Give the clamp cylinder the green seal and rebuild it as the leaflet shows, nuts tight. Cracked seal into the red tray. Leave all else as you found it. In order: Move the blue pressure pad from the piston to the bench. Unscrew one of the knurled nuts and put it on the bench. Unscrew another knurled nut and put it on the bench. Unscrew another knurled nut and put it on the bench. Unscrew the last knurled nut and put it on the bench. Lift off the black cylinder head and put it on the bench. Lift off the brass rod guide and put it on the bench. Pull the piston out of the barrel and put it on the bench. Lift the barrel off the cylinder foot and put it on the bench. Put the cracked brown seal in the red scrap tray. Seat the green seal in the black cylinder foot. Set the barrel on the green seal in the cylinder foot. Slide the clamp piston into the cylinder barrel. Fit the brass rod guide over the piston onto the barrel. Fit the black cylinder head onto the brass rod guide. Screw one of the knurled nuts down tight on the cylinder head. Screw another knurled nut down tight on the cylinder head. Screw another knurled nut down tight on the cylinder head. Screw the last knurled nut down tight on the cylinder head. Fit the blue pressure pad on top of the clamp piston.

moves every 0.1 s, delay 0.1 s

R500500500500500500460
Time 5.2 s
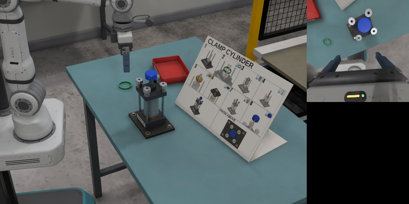C535 R477692580500600500515500401110e385631582

R505499499500497500460
R514497498500493500460
R526496496500490500465
R536495495500489500500
R539494494500489500500
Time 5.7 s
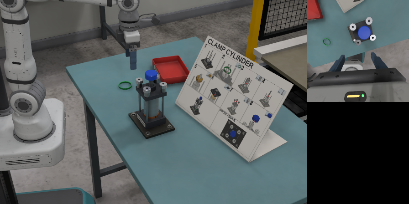C535 R488690578500600500529500404068e394631582

R537494494500489500500
R531495495500489500500
R525496496500489500500
R516497498500492500500
R507498499500496499500
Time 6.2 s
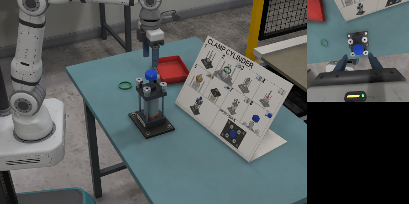C535 R501688576499600500545500411065e409633581

hold
hold
hold
R499511500
R497521500
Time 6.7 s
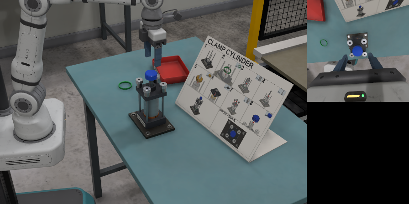C535 R501689576500600500545500411065e409633581

R497530499500499501500
R497531499
R498528500
R499520500
R500510500
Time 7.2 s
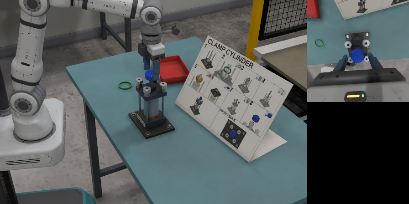C535 R500704576499600500546500411065e409633581

R500504500
hold
R499500500500500500466
R500500500
hold
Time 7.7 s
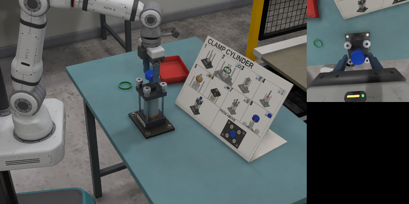C535 R500704576499600500546500411058e409633581

hold
hold
hold
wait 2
R500492500
R500483500
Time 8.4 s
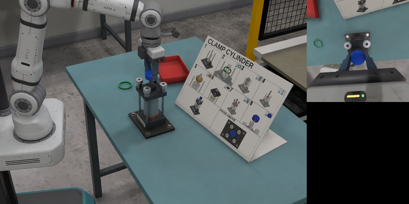C535 R500704576499600500546501411043e409633581

R500475500
R499472500
R500476500
R500483500
R500488500
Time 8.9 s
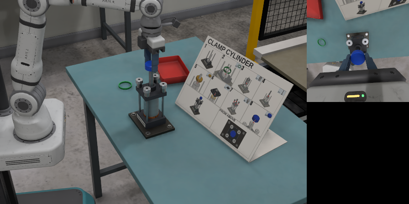C535 R500693576499600500546500411043e408633581

R500489500
R500488500
R499487500
R498486499
R496484498
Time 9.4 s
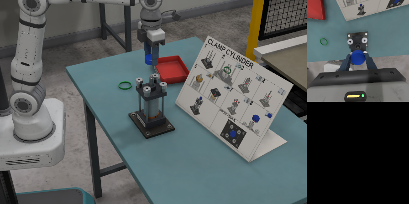C535 R500687576499600500546500411043e408633581

R489495494
R483511491
R477531488
R475543488
R475551487
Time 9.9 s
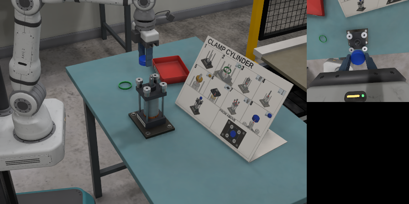C535 R491695571499600500546501411043e400632580

R476552488
R478553489
R480553491
R483555491
R485556492
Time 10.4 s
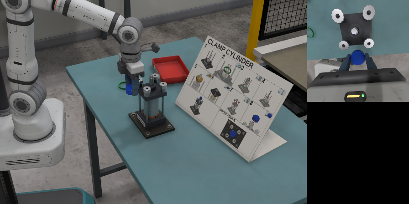C535 R481719566499600500546501411043e396631580

R487556493
R489555495
R492551496
R496545498
R498535499
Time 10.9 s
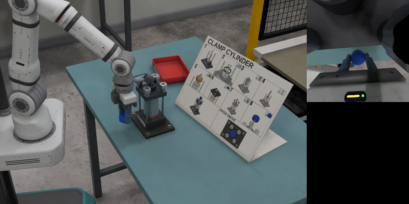C535 R476747563499600500546501411043e405633578

R499524500
R499512500
R500504500
hold
hold
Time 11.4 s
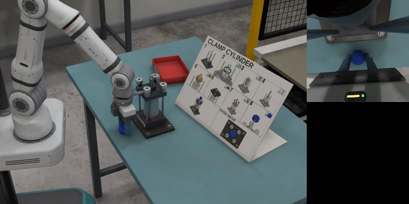C535 R476756563499600500546500411043e410634577

R501501500500500499521
hold
hold
hold
R499499500
hold
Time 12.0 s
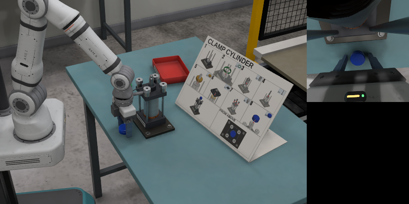C535 R476756563500600500546500411064e410634577

hold
hold
R500485500
R500470500500503500500
R500453500500521500500
R501446501500540501473
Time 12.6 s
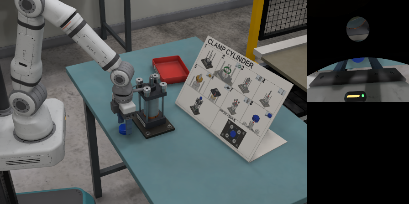C535 R476748563500600500543500410064e402632578

R502440501500552501500
R502440502500554500500
R503439502500554500500
R505440504500554500500
R507440505500555501500
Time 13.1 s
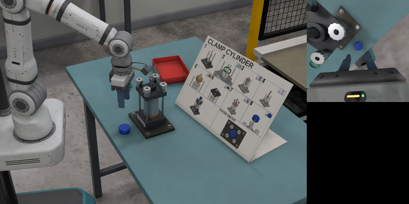C535 R477718564500600500456500410037e389631581

R509441507500555501500
R512442510500554500500
R517445514500554500500
R525454520501554500500
R533466526501555500500
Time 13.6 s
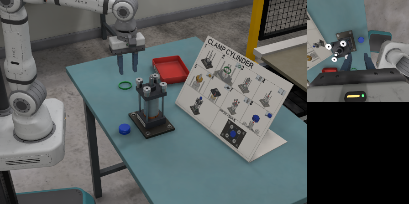C535 R484687570500600500400500493037e392631581

R539490531500555500500
R540514533500554500500
R536536529500554500500
R528546523500553500500
R517550515500549499500
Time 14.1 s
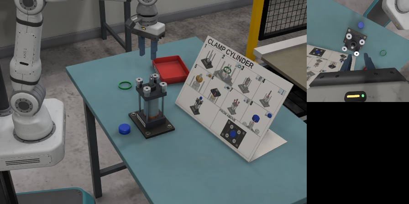C535 R500692584500600500429500570037e409633582

R510549508500542499500
R504540502501526499500
R501529500501510500476
R499516500
hold
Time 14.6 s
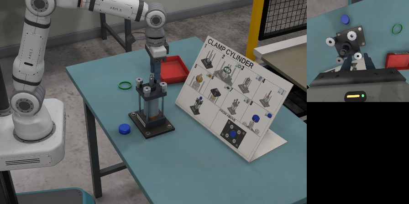C535 R504711587500600500470500596037e413634583

R500500500500500499500
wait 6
R501498500
hold
hold
R501498500500475500500
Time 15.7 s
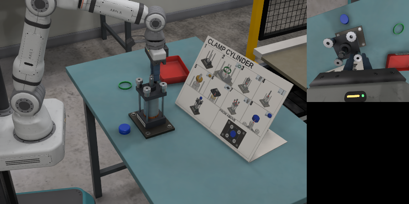C535 R503712587500600501471500596026e413634583

R501498500500451500500
R501498500500437500500
R501498500500435499500
R500498500500435499500
R500498500500436500500
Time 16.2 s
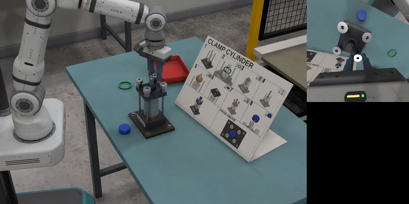C535 R503712587500600500408500539026e413634583

R500498500500436500500
R500498500500436500500
R500498500500436500500
R500498500500437500500
R500498500501437500500
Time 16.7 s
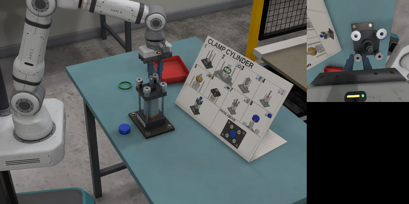C535 R503712587500600500424500435026e413635583

R500498500501436500500
R500498500500436500500
R500498500500437500500
R500498500500437500500
R500498500500436500500
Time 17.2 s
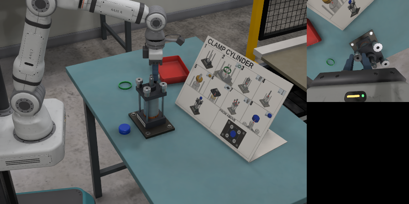C535 R504712587500600500524500403026e413635583

R500498500500436500500
R500498500500437500500
R500498500500437500500
R500498500500436500500
R500498500500436500500
